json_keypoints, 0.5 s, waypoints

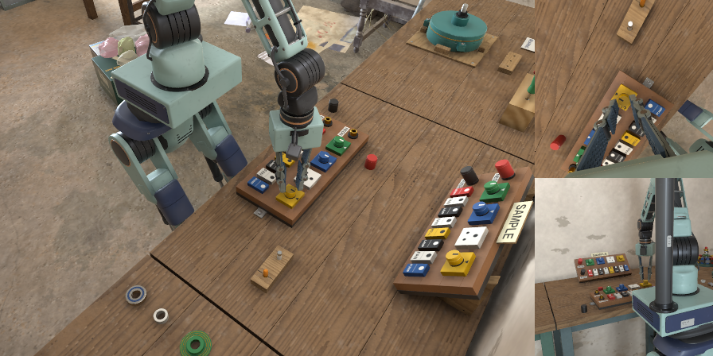R 438 -70 87, 1 0 -100, -67 -74 0, 27. Base. Camera 770 -602 777, -41 54 -74, 79 61 2
{"arm": {"points": [437.3, -69.9, 206.8, 453.5, -52.7, 86.8, 422.3, -87.3, 86.7]}, "base": [0.0, 0.0, 0.000]}

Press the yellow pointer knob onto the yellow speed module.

{"arm": {"points": [437.8, -69.9, 203.2, 444.9, -62.5, 83.2, 431.2, -77.6, 83.3]}, "base": [-0.1, -0.2, 0.000]}
